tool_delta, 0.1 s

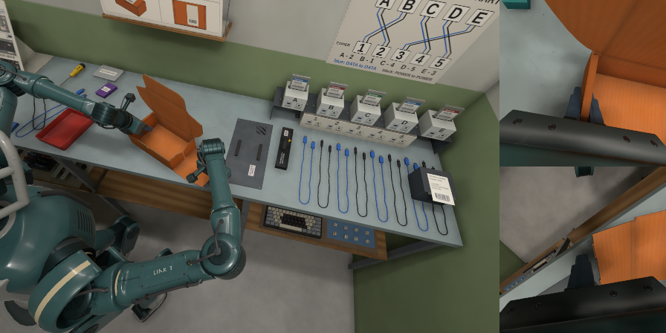R -67 761 383, -1 100 0, -83 -1 55, 0. L -361 758 620, 29 84 46, 83 2 -56, 9. Base. Camera 779, 7 86 51, 100 -8 0

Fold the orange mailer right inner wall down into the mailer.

R499510506499500500500 L495498510504501500498 B500500500
